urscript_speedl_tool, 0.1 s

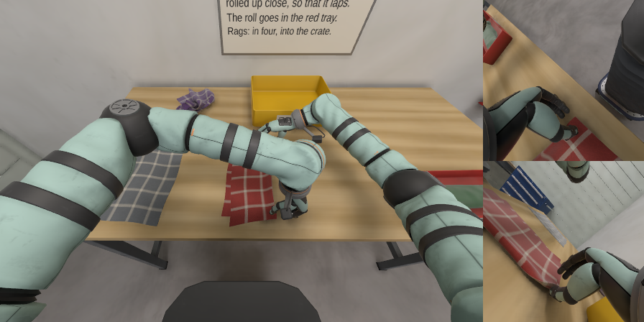R 84 441 425, -38 93 0, -93 -38 0, 25, tips 13 21 104, 18 58 105, 3 58 105. L 98 449 175, -50 87 0, -87 -50 1, 24, tips 13 -21 105, 18 -57 105, 3 -58 105. Base. Head 0 42. Camera 468, 0 79 61, 100 0 0

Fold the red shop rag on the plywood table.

speedl(in_tool([0.001, -0.019, -0.106, 0.00, -0.01, 0.04]), a=5) # right
rq_move(135) # right
set_thumb([0.000, -0.054, 0.000]) # right
set_index([0.000, 0.056, 0.000]) # right
set_middle([0.000, 0.055, 0.000]) # right
speedl(in_tool([-0.002, 0.035, -0.107, 0.00, -0.01, -0.05]), a=5) # left
rq_move(134) # left
set_thumb([0.000, 0.057, 0.000]) # left
set_index([0.000, -0.068, -0.003]) # left
set_middle([0.000, -0.054, 0.000]) # left
set_base([0.000, 0.000, 0.00])
set_head([0.00, 0.00])
